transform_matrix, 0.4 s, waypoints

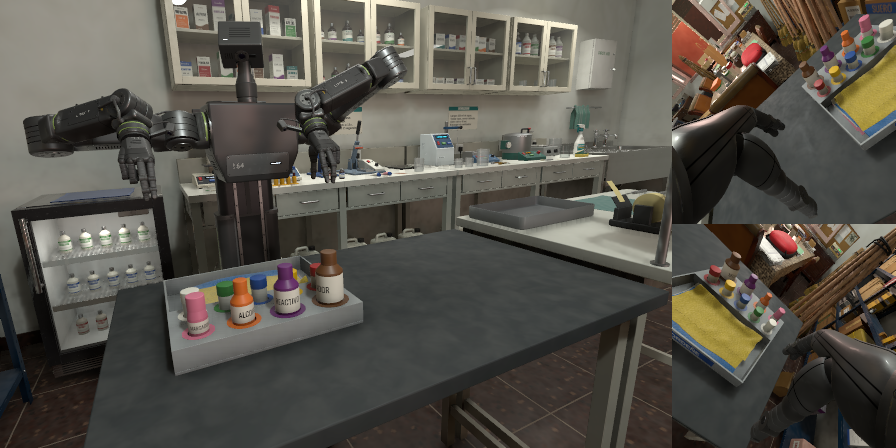R 387 -312 222, 1 0 -100, 100 0 1, 81, tips 13 -11 103, 20 88 105, 6 90 105, -8 34 56, -18 32 50. L 410 78 223, 1 0 -100, -100 0 -1, 81, tips 13 10 103, 20 -89 104, 5 -89 106, -8 -34 55, -18 -33 50. Base. Camera 1268 -310 327, -87 43 -23, 45 89 -4
right matrix: -0.002 1.000 0.009 0.387 1.000 0.002 0.001 -0.312 0.001 0.009 -1.000 0.222; gripper: 0.081; thumb: 0.013 -0.011 0.103; index: 0.020 0.088 0.105; middle: 0.006 0.090 0.105; ring: -0.008 0.034 0.056; little: -0.018 0.032 0.050
left matrix: 0.003 -1.000 0.008 0.410 -1.000 -0.003 -0.004 0.078 0.004 -0.008 -1.000 0.223; gripper: 0.081; thumb: 0.013 0.010 0.103; index: 0.020 -0.089 0.104; middle: 0.005 -0.089 0.106; ring: -0.008 -0.034 0.055; little: -0.018 -0.033 0.050
base: 0.000 0.000 0.000

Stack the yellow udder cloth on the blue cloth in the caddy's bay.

done
